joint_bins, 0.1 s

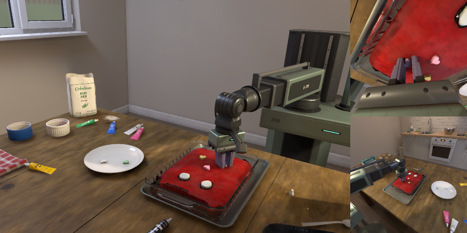R joints 15 52 52 0 -90 -70, 537 -130 61, 0 0 -100, 82 -57 0, 18. Torso joints 534. Camera 1282 133 495, -80 -48 -35, -52 85 3

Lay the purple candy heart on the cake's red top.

128 128 128 128 128 128 108 128
